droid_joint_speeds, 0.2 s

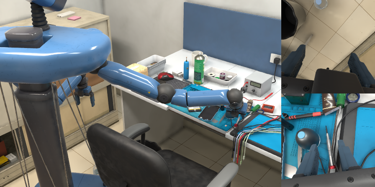R joints 90 60 37 36 -85 107, 213 -907 804, 58 -18 -79, -28 -96 0, 42. L joints -27 12 103 1 -113 -160, 457 20 661, 2 -3 -100, 13 99 -3, 94. Torso joints 466. Base. Camera -1325 -737 1774, 85 19 -49, 19 -98 -4

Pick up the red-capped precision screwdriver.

[0.00, 0.00, -0.03, 0.00, 0.02, -0.02, 0.56, 0.00, 0.00, -0.02, 0.00, 0.02, 0.00, 0.00, 0.007, 0.000, 0.000, 0.00]
